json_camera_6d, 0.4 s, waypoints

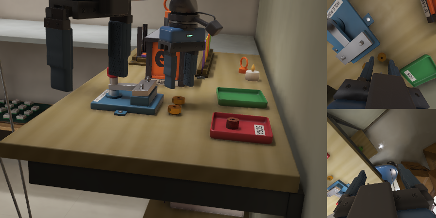R -92 -46 532, -5 95 31, -56 23 -80, 94. L 36 -63 937, -5 95 30, 83 -13 54, 42. Camera 280, 5 -95 -31
{"right": {"position": [-0.092, -0.046, 0.532], "rotation": [0.829, 0.210, -0.519, -0.557, 0.228, -0.799], "gripper": 0.094}, "left": {"position": [0.036, -0.063, 0.937], "rotation": [-0.552, -0.281, 0.785, 0.832, -0.125, 0.540], "gripper": 0.042}}

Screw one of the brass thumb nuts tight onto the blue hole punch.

{"right": {"position": [-0.093, -0.047, 0.532], "rotation": [0.829, 0.209, -0.519, -0.557, 0.228, -0.799], "gripper": 0.094}, "left": {"position": [0.036, -0.048, 0.942], "rotation": [-0.768, -0.231, 0.597, 0.638, -0.201, 0.743], "gripper": 0.042}}
